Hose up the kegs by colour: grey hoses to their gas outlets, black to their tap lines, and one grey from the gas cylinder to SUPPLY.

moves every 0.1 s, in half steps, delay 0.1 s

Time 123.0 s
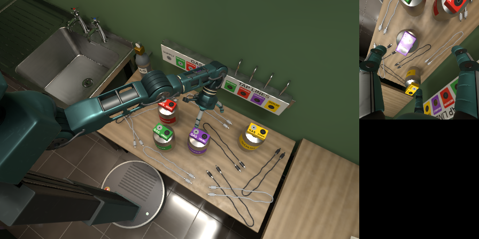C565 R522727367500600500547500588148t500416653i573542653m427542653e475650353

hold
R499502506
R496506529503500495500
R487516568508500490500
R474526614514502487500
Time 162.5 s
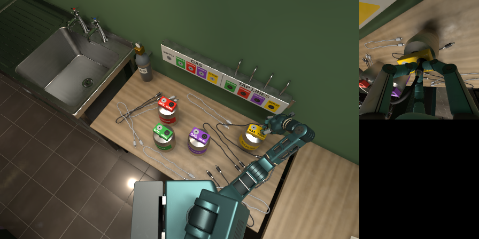C565 R604761355472595513511516402012t500487649i514508649m488507649e577744297

R497550507
R497554507
Rt500524485i469482477
hold
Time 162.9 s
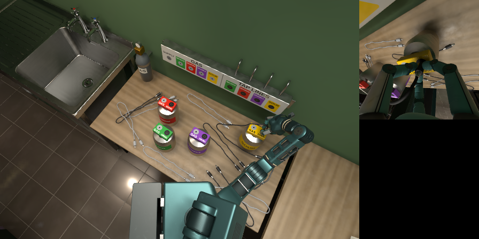C565 R604762355473595514511517402012t500488649i514508649m488507649e577745297

hold
Ri471483480
hold
hold
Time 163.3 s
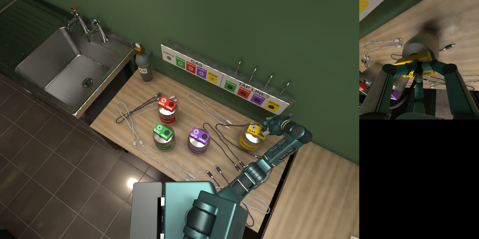C565 R603765355473595513511516402012t500487650i513507647m487507650e576746297

hold
hold
R499522504
R498514502
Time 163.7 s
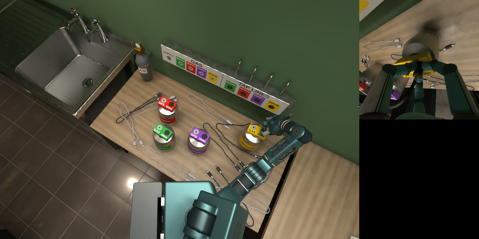C565 R603765355473595513511516402012t500487650i513507647m487507650e576746297

R498508502
R498502500
R498494500
R498490502
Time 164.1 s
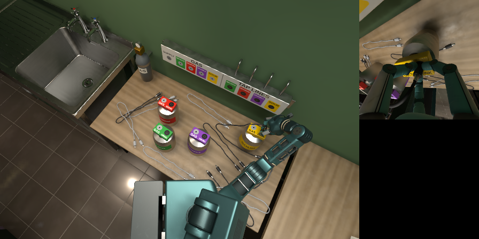C565 R603764355472595512511515402012t500487650i513508648m487507650e576746297

R498488502
Rt500525484i470482478m532481473
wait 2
R498498500t500513492i483490490m518490488
R498504500t500500499i499500500m501500500
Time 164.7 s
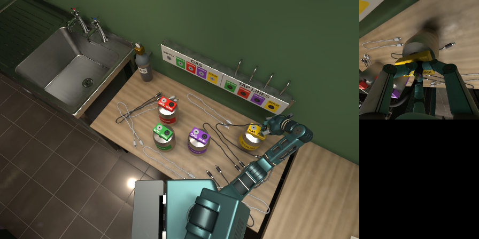C565 R603764355471595511511515402012t500487650i514508649m488507651e577746297

Rt500499500i501500500m499500500
Rt500499500m499501500
R500504502t500499499i502501500m499501499
R500500502t500498500i502501501
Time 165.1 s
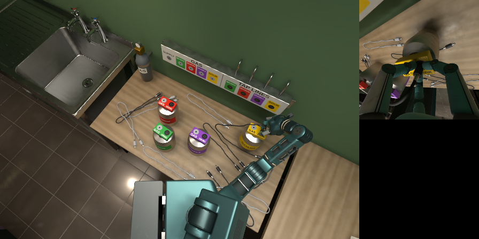C565 R603764355471595512511516402016t500485651i515509648m485508652e577746297

R502490500t500490501i509505503m493504500
R504478499i513507505m491505501
R506468499t500493501m493504501
R505462497t500497501i503502502
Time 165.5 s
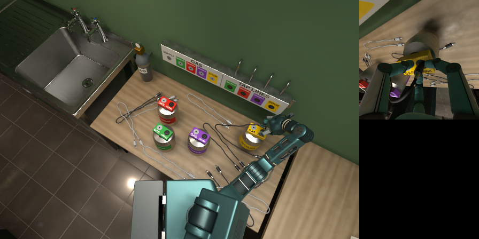C565 R604762355471595512511516402032t500476651i522513651m480512651e577745297

R507450494t500498501i498499500
R507440496
R505428497
R502420500
